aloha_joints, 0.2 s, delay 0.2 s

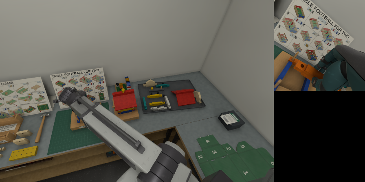R joints -17 89 75 -29 -63 52, 690 121 224, 2 0 -100, 89 -46 2, 13, tips 15 32 122, 23 59 122, 6 61 123, -8 29 63, -17 31 56. Torso joints 713. Base. Head -36 46. Camera 19 125 912, 56 -40 -72, -58 -81 0
[-0.289, 1.554, 0.075, -0.498, -1.092, 0.903, 0.14, 0.015, 0.032, 0.122, 0.023, 0.059, 0.122, 0.006, 0.061, 0.123, -0.008, 0.029, 0.063, -0.017, 0.031, 0.056, 0.713, 0.000, 0.000, 0.000, -0.622, 0.808]

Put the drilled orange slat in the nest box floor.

[-0.332, 1.477, 0.064, -0.491, -0.997, 0.897, 0.00, 0.018, 0.049, 0.115, 0.022, 0.051, 0.120, 0.005, 0.054, 0.120, -0.008, 0.028, 0.063, -0.017, 0.031, 0.057, 0.713, 0.000, 0.000, 0.000, -0.620, 0.809]
